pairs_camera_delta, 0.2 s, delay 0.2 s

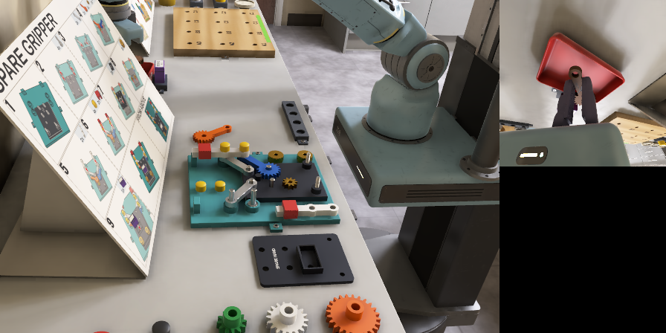R -276 -224 1073, -7 83 55, -68 -44 59, 12. Camera 1337, 7 -83 -55

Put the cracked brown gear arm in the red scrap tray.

position x=+2 y=+37 z=+9 rotation rx=-0.1 ry=+0.4 rz=+0.3 grip=-5
